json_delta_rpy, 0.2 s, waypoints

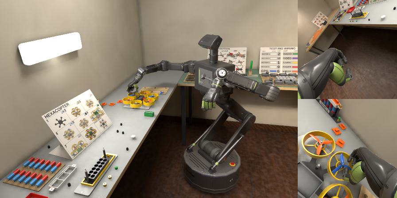R 550 -446 874, -3 2 -100, 86 -51 -4, 11, tips 17 29 106, 18 65 108, 6 44 74, -10 40 66, -21 39 59. L 400 397 1007, 0 0 -100, -94 -35 0, 7, tips 17 -31 106, 18 -63 108, 6 -43 74, -10 -41 66, -21 -39 60. Base. Camera 1157 1283 1590, -37 -84 -39, -90 43 -8

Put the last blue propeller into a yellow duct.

{"right": {"position": {"x": -0.7, "y": 0.5, "z": 16.0}, "rotation": {"roll": 0.0, "pitch": 0.0, "yaw": 0.3}, "thumb": {"thumb_x": 0.0, "thumb_y": -0.2, "thumb_z": 0.0}, "index": {"index_x": -0.6, "index_y": -0.4, "index_z": -0.1}, "middle": {"middle_x": -0.1, "middle_y": 0.0, "middle_z": -0.6}, "ring": {"ring_x": 0.0, "ring_y": 0.0, "ring_z": -0.3}, "little": {"little_x": 0.2, "little_y": 0.0, "little_z": 0.1}}, "left": {"position": {"x": -0.3, "y": -17.7, "z": -1.5}, "rotation": {"roll": 0.0, "pitch": 0.0, "yaw": -1.5}, "thumb": {"thumb_x": 0.0, "thumb_y": 0.2, "thumb_z": 0.0}, "index": {"index_x": 0.0, "index_y": -0.1, "index_z": 0.0}, "middle": {"middle_x": -0.1, "middle_y": 0.2, "middle_z": 0.4}, "ring": {"ring_x": 0.0, "ring_y": 0.0, "ring_z": 0.1}, "little": {"little_x": 0.3, "little_y": 0.0, "little_z": 0.0}}}
